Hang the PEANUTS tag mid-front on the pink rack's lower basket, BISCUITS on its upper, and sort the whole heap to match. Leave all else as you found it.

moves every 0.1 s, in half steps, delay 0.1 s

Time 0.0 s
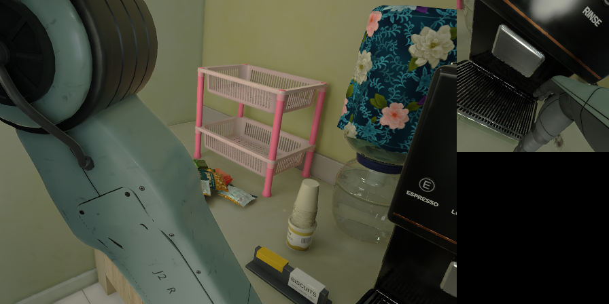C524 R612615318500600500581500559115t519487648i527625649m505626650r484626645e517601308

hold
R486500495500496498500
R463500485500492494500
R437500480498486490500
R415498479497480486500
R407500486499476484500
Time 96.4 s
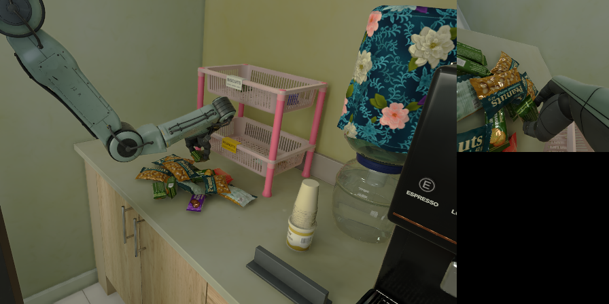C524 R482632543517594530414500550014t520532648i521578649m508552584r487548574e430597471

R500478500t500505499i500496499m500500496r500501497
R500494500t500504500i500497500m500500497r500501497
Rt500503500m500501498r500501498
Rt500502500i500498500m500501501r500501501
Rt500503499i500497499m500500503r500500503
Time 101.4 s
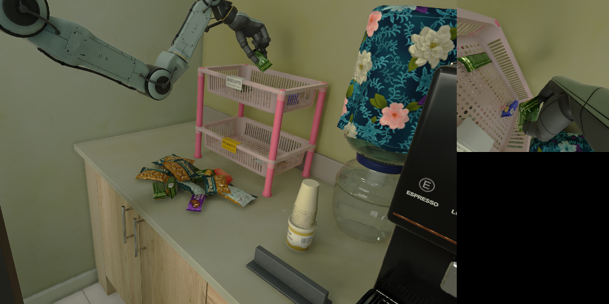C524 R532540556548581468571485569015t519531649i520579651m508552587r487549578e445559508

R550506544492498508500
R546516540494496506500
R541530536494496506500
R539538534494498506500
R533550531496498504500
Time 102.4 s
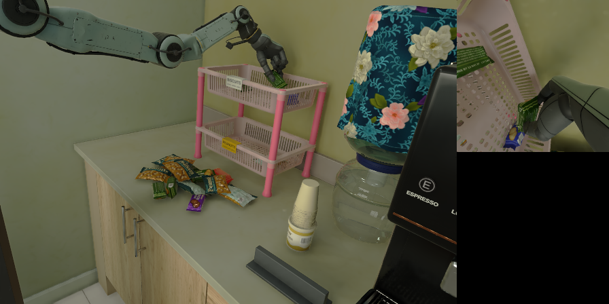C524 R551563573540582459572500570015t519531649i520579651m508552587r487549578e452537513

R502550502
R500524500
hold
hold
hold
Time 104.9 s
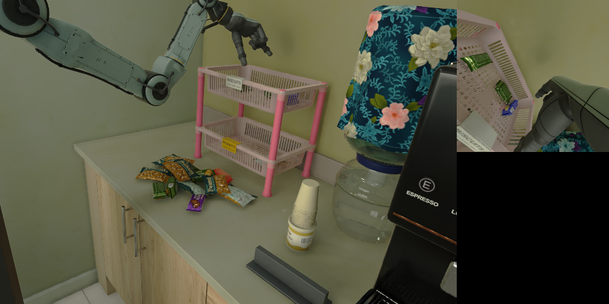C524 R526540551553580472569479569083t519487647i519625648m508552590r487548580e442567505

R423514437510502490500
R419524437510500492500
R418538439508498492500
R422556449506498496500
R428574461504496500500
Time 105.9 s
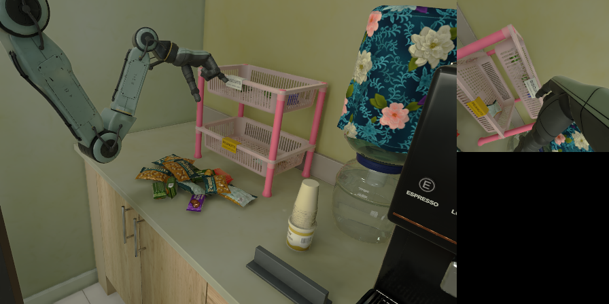C524 R488569527560578486562465570083t519487647i519625648m508552590r487548580e409605475

R462602503494492508500
R464600501496492508500
R462600501496492508500
R462600501494492508500
R462602503494492508500
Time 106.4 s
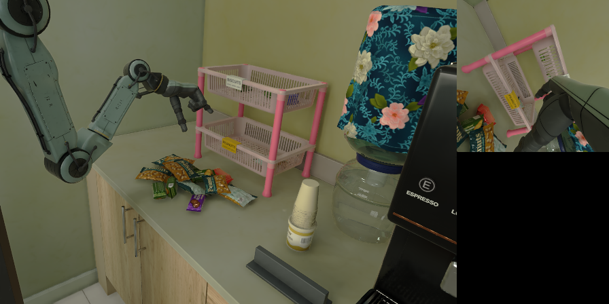C524 R477597528556582486559473576083t519487647i519625648m508552590r487548580e393612456

R464600503496492508500
R464600501496492508500
R466590501496492506500
R472572501496494504500
R482546501498496504500
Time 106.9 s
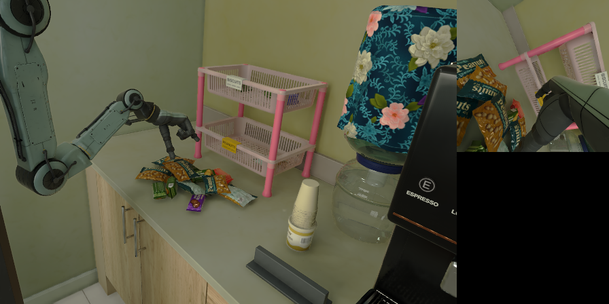C524 R467625529551585486555481581083t519487647i519625648m508552590r487548580e383613442

R492518502
R498504500
hold
hold
hold
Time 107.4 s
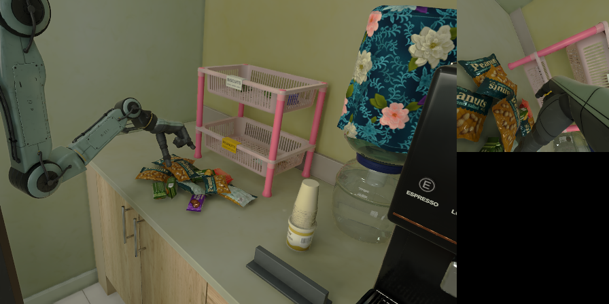C524 R465631529550585486554482582083t519487647i519625648m508552590r487548580e381613440

hold
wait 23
R498506506494506504500t500503501i500496502
R496512510490512506500t500504501
R497516514488516508500
R495518516486518513500
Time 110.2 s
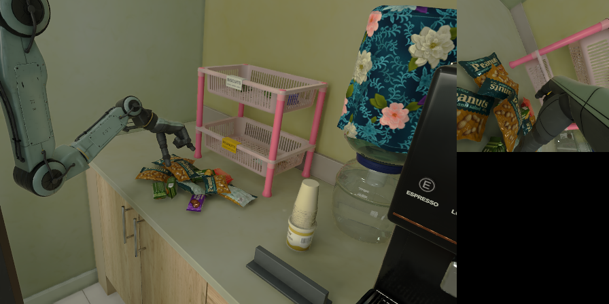C524 R464632530547586480558487581079t519489648i519623649m508552590r487548580e383613443

R495516514486516511500
R496512510488512508500
R498506506494508506500
hold
hold
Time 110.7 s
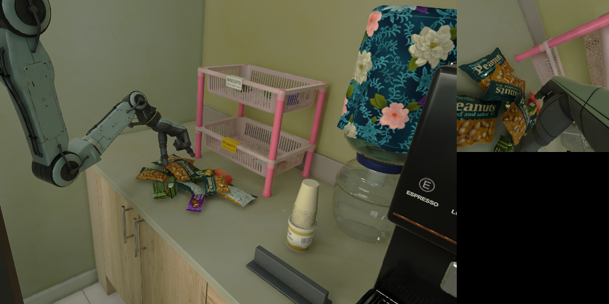C524 R463636532536587466569500573077t519491648i519621650m508552590r487548580e389612454

hold
R500530498t500505500i500497500
R500558500t500508500i500494500
R500554500t500510500i500492500
R500534500t500510500i500493499
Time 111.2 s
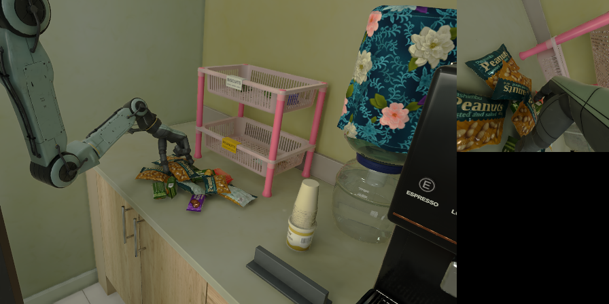C524 R463644532536587466569501573067t519497649i519615651m508552590r487548580e388613452

R498518500t500510500i500492499
Rt500511500i500491500
Rt500511500i500489500
Rt500511500i500489500
Rt500510500i500488500
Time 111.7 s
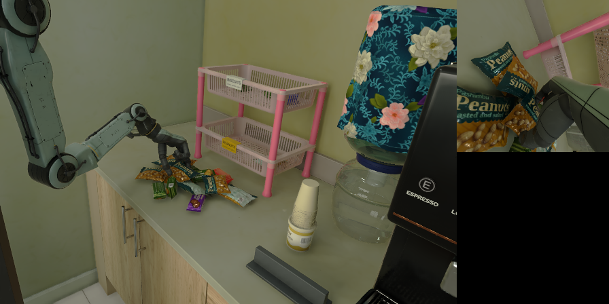C524 R462647532536587466569500573044t519514649i519602650m508552590r487548580e387613451

Rt500509500i500488500
Rt500509500i501488500
Rt500509500i501488500
Rt500510500i501488500
Rt501510500i502488500
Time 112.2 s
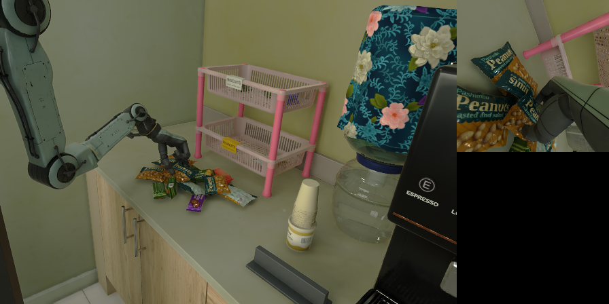C524 R462647532536587466569500573024t519526649i519586650m508552590r487548580e387613451

Rt501509500i501494500
R500496500t501505500i501494500
R500480500t500502499i500496499
R500460500t500505498i501491498m500500499r500501499
R500440500t501510497i502488497m500499496r500500496
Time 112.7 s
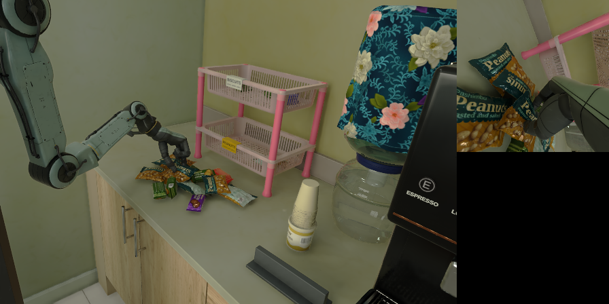C524 R462644532536587466569500573012t519534649i521578650m508552590r487548580e387613451

R500430500t501510497i502489497
R500438500m500500496r500500496
R500454500t500505499m500500496r500500497
R502474500m500500496r500500497
Rm500500496r500501497
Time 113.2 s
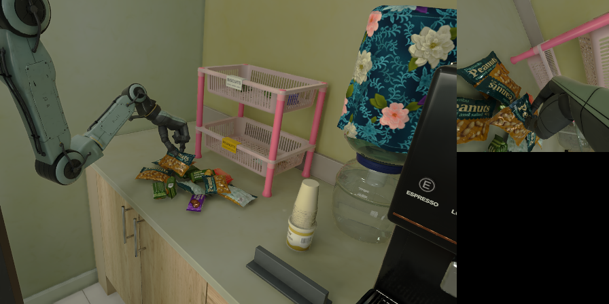C524 R462629532536587466568500573000t520542647i522568648m508552583r487548574e389612456

R500500500t500502500i500498500m500500496r500501497
Rt500500501i500500501m500500496r500501497
Rt499498501i499501501m500501498r500501498
Rm500502500r500501500
Rm500501503r500500502
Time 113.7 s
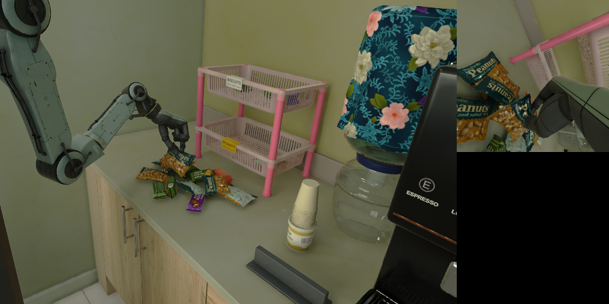C524 R462629532536587466569500573001t520541648i522569649m509552578r487550570e390612456

Ri500501500m500500504r500499503
Rt500499500m499500505r500499504
Rt500497501i499506501m499500507r500498508
Rt500496501i499506501m500500506r500499507
Rm500499504
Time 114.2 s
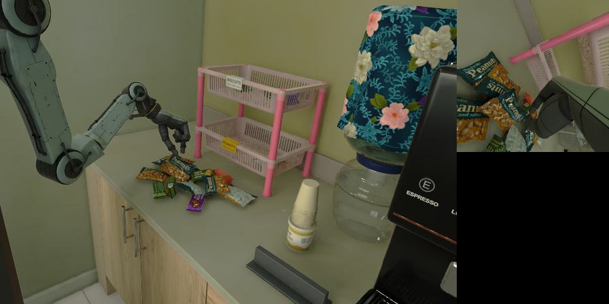C524 R462629532536587466569500573005t520538648i521573650m508552586r487548577e390612456

Rm500500503
hold
hold
hold
hold
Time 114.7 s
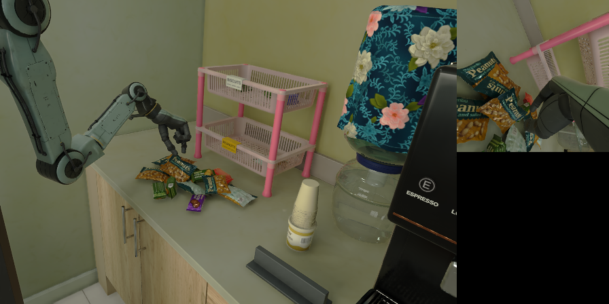C524 R462629532536587466569500573009t519536649i521576650m508552590r487548580e390612456

hold
hold
hold
hold
hold
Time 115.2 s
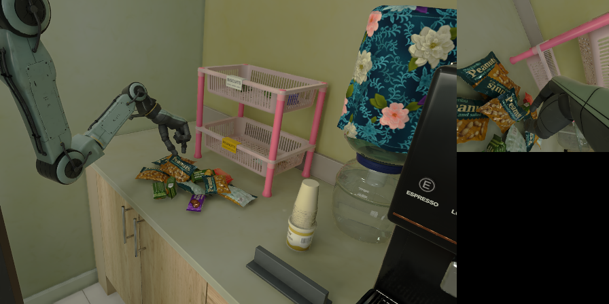C524 R462629532536587466569500573009t519536649i521576650m508552590r487548580e390612456

hold
hold
hold
hold
hold
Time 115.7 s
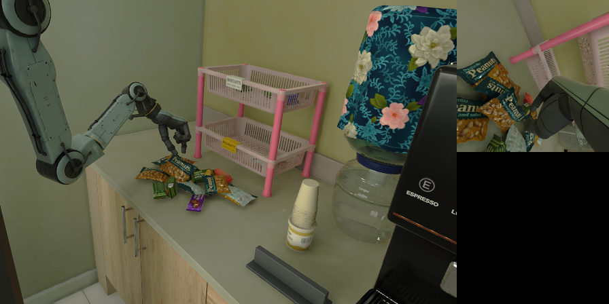C524 R462629532536587466569500573009t519536649i521576650m508552590r487548580e390612456

hold
hold
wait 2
R500504500502502498500t500499500i500501500
R502506500t500496500i499504500
R502508500502502498500t500492500i499507500
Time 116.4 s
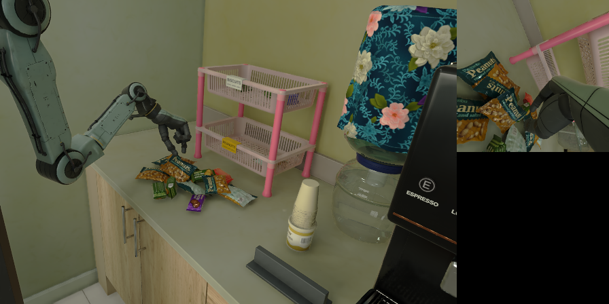C524 R463629532536587466569499572009t519536649i521576650m508552590r487548580e390612456

R502508500502504496500t500490500i499510500
R500508502502504496500t500489500i499511500
R500506502504502498500t500489500i499511500
R502508500504502498500t500489500i499511500
R502508500502504498500t500489500i500511500
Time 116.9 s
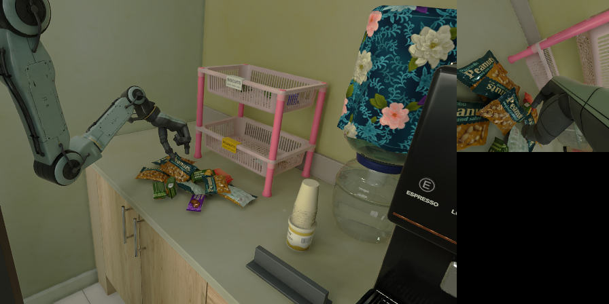C524 R463631533538587467571496570030t519522649i519590650m508553590r487548580e389612455

R502508500502504498500t500489500i500511500
R502508500502502496500t500489500i500511500
R502508500502502496500t500489500i500510500
R500508500504504498500t500489500i500510500
R500508500504504498500t500489500i500510500
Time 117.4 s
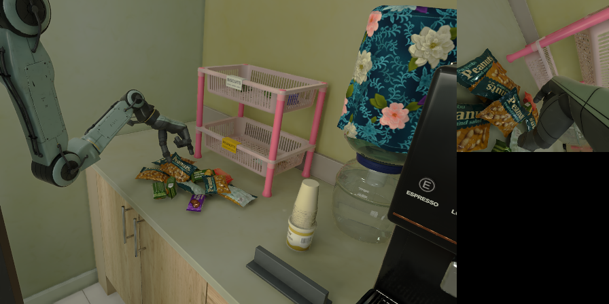C524 R464633533539586468573492568056t519505649i519608650m508553590r487548580e388613453

R502508500502502498500t500490500i500510500
R502508502502502498500
R502506502502504498500
R502506500502504496500
R502508500504502496500
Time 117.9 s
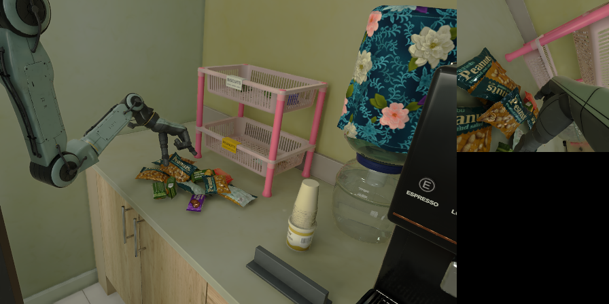C524 R464636533540586469575489565075t519491649i519620650m508553590r487548580e388613453

R500508500502502498500
R500508500502504498500
hold
hold
hold
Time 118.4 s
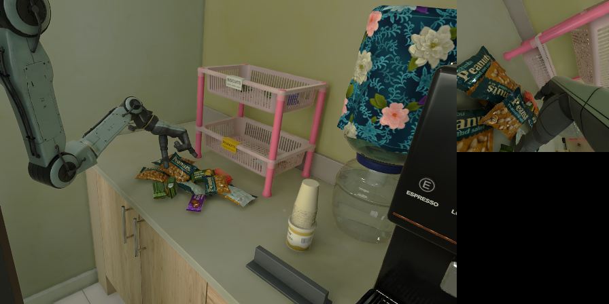C524 R464638533541586469576486563075t519491649i519619650m508553590r487548580e387613452

R500530500t500502500i500501500
R500558500t500505500i500497500
R500554498t500508500i500493500
R500534500t500509500i500491500
R500516500t500510500i500491500
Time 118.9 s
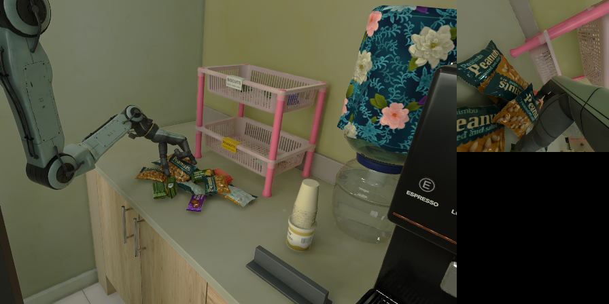C524 R464647533541586469576486563068t519497649i519615650m508553590r487548580e386613450

R500506500t500510500i500490500
Rt500510500i500490500
Rt500510500i500490500
Rt500509500i500490500
Rt500509500i500490500
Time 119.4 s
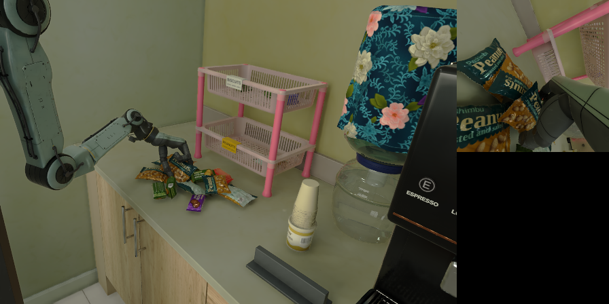C524 R464649533541586469576486563044t519512649i519599650m508553590r487548580e386613450

Rt500509500i500490500
Rt500510500i500489500
Rt500510500i501489500
Rt500511500i501488500
Rt500512499i501492499
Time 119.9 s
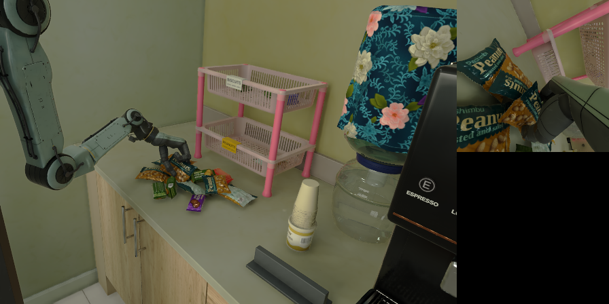C524 R464649533541586470576486563024t519525649i520584651m508552590r487548580e386613450

Rt500513499i501491499
Rt501503499
Rt501505498i502490498m500500498r500500498
Rt501510497i502486496m500499496r500500496
Rt501512497i502487496
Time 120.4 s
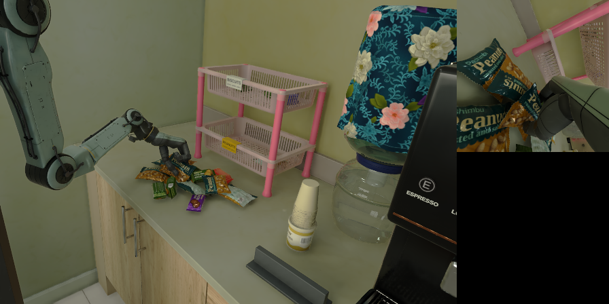C524 R464649533541586470576486563012t520532649i521576651m508552589r487548579e386613450

Rm500500496r500500496
R500496500i501493498m500500496r500500497
R500480500m500500496r500500497
R500460500t500506499m500500496r500501497
R500440500m500500496r500501497
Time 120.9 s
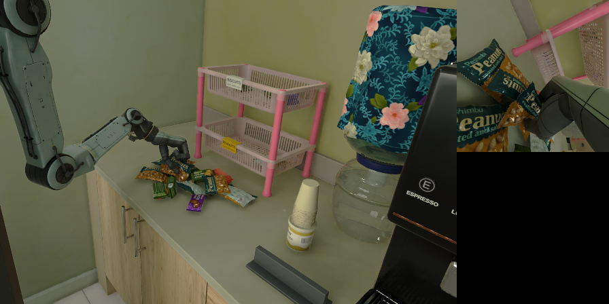C524 R464646533541586470576486563002t521539647i522567648m508552582r487548573e386613450

R500430500i501495499m500500496r500501497
R500438500t500506499r500501497
R500452500i501494499m500501498
R500474500t500506498m500501498r500501498
Rt500507498i501493498m500502498r500502499
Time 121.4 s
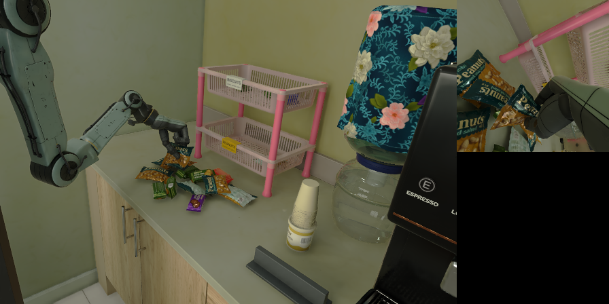C524 R464631533541586470576486563000t521540648i522567649m508552577r487550569e388613453

Ri501493498
hold
hold
Ri501493498
hold
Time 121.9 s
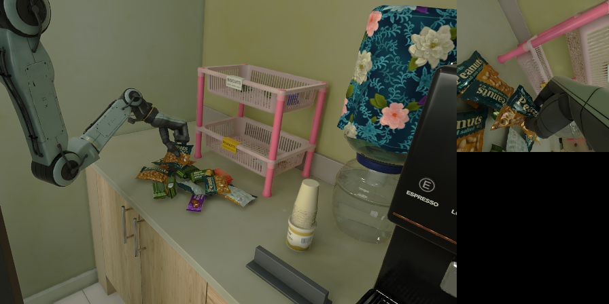C524 R464630533541586470576486563000t521541648i522566649m508554575r487552568e388612454

hold
Ri501494498
R502496502498496498500t499505499i500496499
R504486504494488496500t499504499i500497499m500500501
R508478506490482492500t499503499i500497499m500499502r500499501
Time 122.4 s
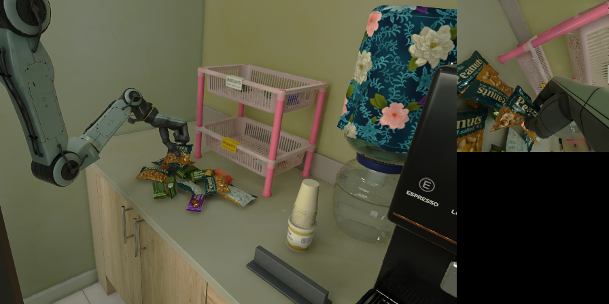C524 R465630533542585469575486564000t521540648i522565649m508554575r487552568e388612454

R512472508486476491500t499502500i500498500m500499503r500499502
R512470508484472489500t500501500i500499500m500499504r500499503
R512468508483470487500i500499500m500499504r500499504
R512470508483470485500m500499504r500499504
R514470507485470485500m500500504r500499504
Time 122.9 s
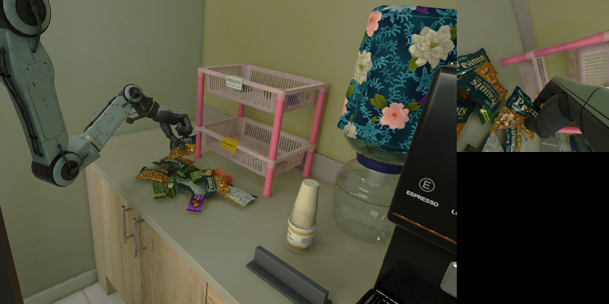C524 R468622535557576470557490582001t520539648i522566650m508553580r487550571e388612454

R514468507487470484500i500499500m500500504r500499503
R514470507487470484500t499501500m500500503r500499503
R514470507487470484500i500499500m500500502
R514472505487470484500m500500502r500500502
R514472505489470484500
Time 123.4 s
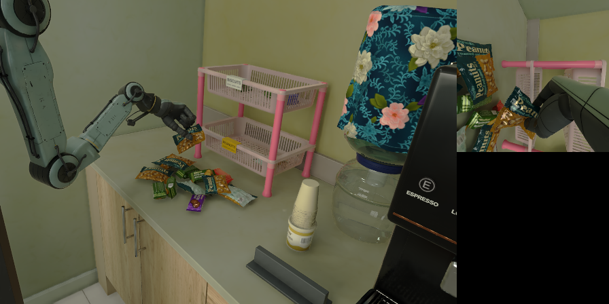C524 R473613538575563480529495596001t520539649i522566650m508552585r487549576e388613451

R516472507489468482500
R516472507489468482500m500500501
R518474507489470482500r500500501
R520474509491470482500
R525474515493470482500
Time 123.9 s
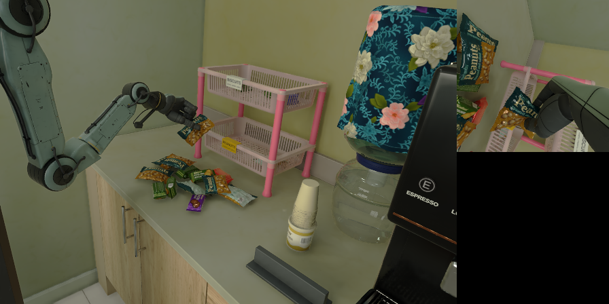C524 R478604541588548499500504600001t520539649i522567650m508552587r487549578e388613449

R531478523493470482500
R541486532495470480500
R552494544501476482500
R562504558507486486500
R567512567510492488500
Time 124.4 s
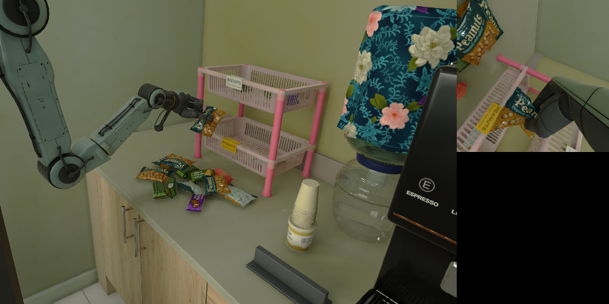C524 R488599550592532522474510596001t520539649i522567650m508552588r487549578e393612453

R567518571512496490500
R563522570512498494500
R561526570510500496500
R553534564506500504500
R536544555501500518500
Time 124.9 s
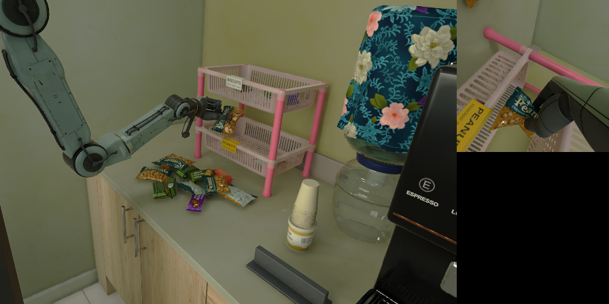C524 R507603569594522527472503596001t519539649i522567650m508552588r487549578e405608465

R522548541495500526500
R509546530493500530500
R505542524491500530500
R505542522491498530500
R505542520491498530500
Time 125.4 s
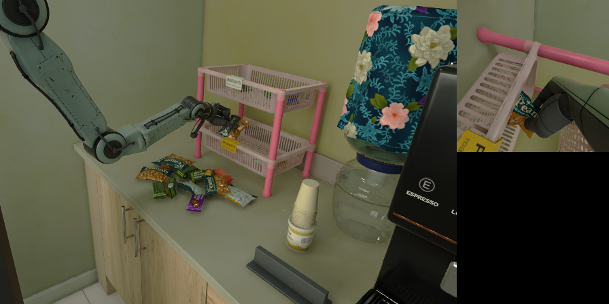C524 R513616580587543525472500596001t519539649i522567650m508552588r487549578e415602476

R505542520491500530500
R505542520491500528500
R505542520493500528500
R505538518493500528500
R505532516493500524500
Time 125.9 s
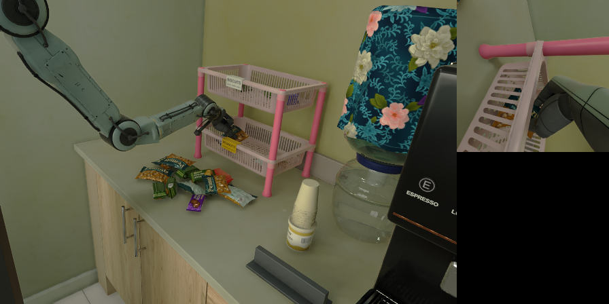C524 R514631586569569520472500596001t519539649i522567650m508552588r487549578e427592486

R504522512495500516500
R500510504498500508500
hold
hold
R500498500
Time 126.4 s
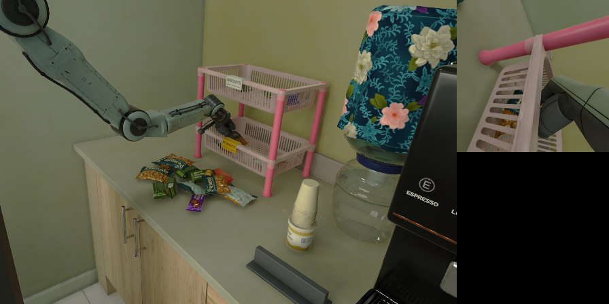C524 R514635588561577518472500596001t519539648i522567650m508552588r487549578e430589489

hold
hold
hold
R500502500t501499501i500502501
Rt500482503i498521503m500500501
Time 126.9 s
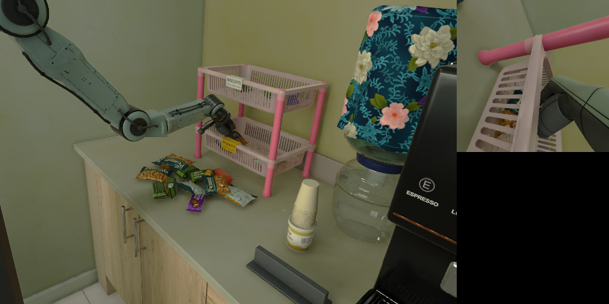C524 R514635588561577518472500596001t519539648i522567650m508552588r487549578e430589489

R500502500t500461502i497545501m500500502r500499501
Rt501456498i499552496r500499502
Rt501466496
hold
Ri500507498
